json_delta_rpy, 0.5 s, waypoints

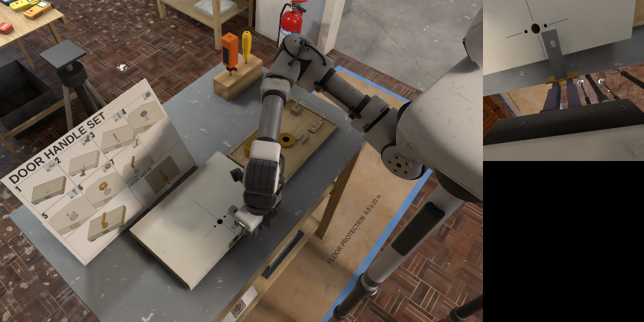R 371 367 107, 0 0 -100, 15 -99 0, 13. Base. Camera 92 652 926, 45 -38 -81, -64 -77 0

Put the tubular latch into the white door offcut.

{"arm": {"position": {"x": -61.3, "y": 16.3, "z": -43.3}, "rotation": {"roll": 0.2, "pitch": -0.3, "yaw": 0.3}, "grip": 0.00}}
